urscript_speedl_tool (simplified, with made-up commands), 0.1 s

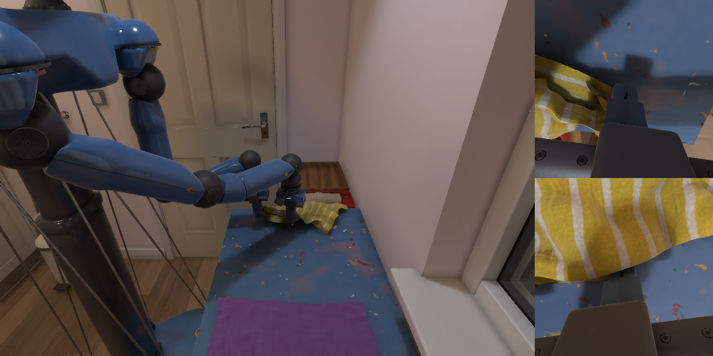R 57 632 824, 0 100 1, 94 0 -33, 2. L -63 632 861, 7 100 -1, -99 7 15, 2. Base. Camera 1504, -2 48 87, 100 5 0

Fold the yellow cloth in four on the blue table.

right: speedl(in_tool([-0.083, 0.021, -0.017, 0.04, 0.05, -0.06]), a=5)
right: rq_move(247)
left: speedl(in_tool([0.069, -0.011, -0.003, 0.27, -0.01, -0.01]), a=5)
left: rq_move(247)
set_base([0.000, 0.000, 0.00])
